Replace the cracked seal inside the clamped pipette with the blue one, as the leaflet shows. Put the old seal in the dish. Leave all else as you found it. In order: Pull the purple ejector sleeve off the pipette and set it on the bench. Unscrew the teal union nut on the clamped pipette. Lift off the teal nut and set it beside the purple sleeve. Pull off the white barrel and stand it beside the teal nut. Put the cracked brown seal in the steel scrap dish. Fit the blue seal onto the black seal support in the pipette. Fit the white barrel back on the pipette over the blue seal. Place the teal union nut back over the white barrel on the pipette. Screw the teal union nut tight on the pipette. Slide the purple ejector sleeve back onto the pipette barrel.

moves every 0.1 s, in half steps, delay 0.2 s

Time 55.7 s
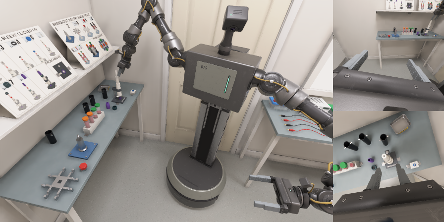C538 R425649552460591512529500596041e484535562 L585652328406520528532521592110e692621360

R464532509
R468528509
R475520507
R483514504
R493506501
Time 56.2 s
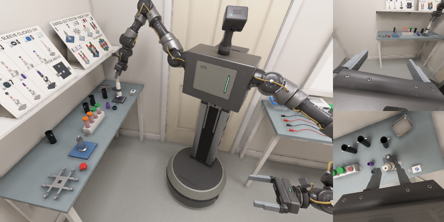C538 R417656554460591512529500596041e477541563 L585652329406520528532521592110e692621360

R497502501
hold
R500500500500502500460
hold
hold
hold
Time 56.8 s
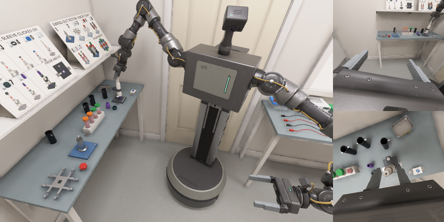C538 R416657554460591512530500595037e476542563 L585652329406520528532521592110e692621360

hold
hold
hold
hold
R499492502
R501484503
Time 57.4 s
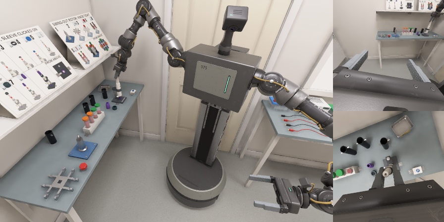C538 R416657554460591513530500595022e476542563 L585652328406520528532521592110e692621360

R501476503
R502472501498500499500
R500470500
R500470500
R500466500
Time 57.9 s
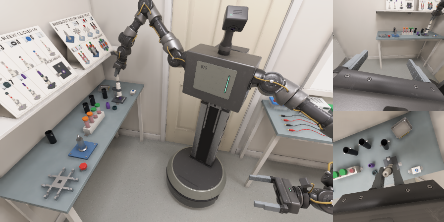C538 R416651554460591512530501595022e479538563 L585652328406520528532521592110e692621360

R503460499
R515464495
R527472491
R530484490502500501500
R527494491
